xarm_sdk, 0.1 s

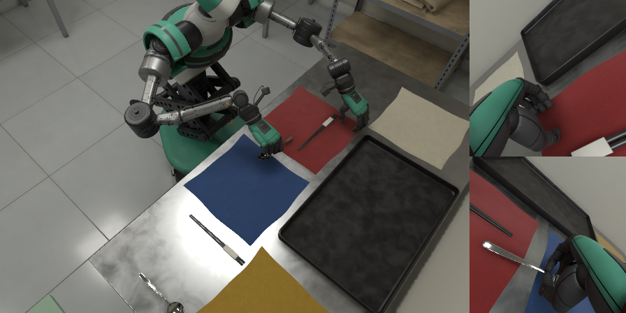R 622 -204 30, 18 0 -98, 98 -1 18, 0, tips 18 37 106, 19 52 108, 7 45 65, -10 42 58, -22 41 52. L 748 93 16, 3 -1 -100, -100 1 -3, 37, tips 15 -21 124, 21 -73 125, 4 -73 125, -13 -73 122, -28 -75 109. Base. Camera 1022 -824 1042, -39 42 -82, 73 68 0
right.set_servo_cartesian([622.3, -204.1, 30.1, 169.7, 0.1, 89.3])
right.set_gripper_position(0)
right.move_thumb(17.5, 37.4, 105.9)
right.move_index(19.0, 52.3, 107.6)
right.move_middle(6.6, 44.5, 64.7)
right.move_ring(-10.4, 41.8, 57.7)
right.move_little(-21.7, 41.0, 52.3)
left.set_servo_cartesian([747.8, 93.3, 16.4, -178.5, -0.6, -90.7])
left.set_gripper_position(328)
left.move_thumb(14.8, -20.8, 124.2)
left.move_index(20.6, -72.6, 125.0)
left.move_middle(3.9, -73.1, 125.2)
left.move_ring(-12.6, -73.2, 121.8)
left.move_little(-27.9, -75.0, 109.2)
base.move(0.0, 0.0, 0.0)

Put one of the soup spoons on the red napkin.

right.set_servo_cartesian([623.4, -203.5, 33.6, 169.7, 0.1, 89.3])
right.move_thumb(18.2, 41.2, 104.0)
right.move_index(19.3, 49.1, 105.8)
right.move_middle(6.6, 44.7, 64.9)
right.move_ring(-10.6, 42.0, 57.5)
right.move_little(-21.3, 41.0, 52.2)
left.set_gripper_position(327)
left.move_thumb(15.0, -20.9, 124.3)
left.move_index(20.5, -72.7, 125.0)
left.move_middle(4.0, -72.8, 125.2)
left.move_ring(-12.5, -73.1, 121.8)
left.move_little(-27.8, -74.3, 109.1)
base.move(0.0, 0.1, 0.0)
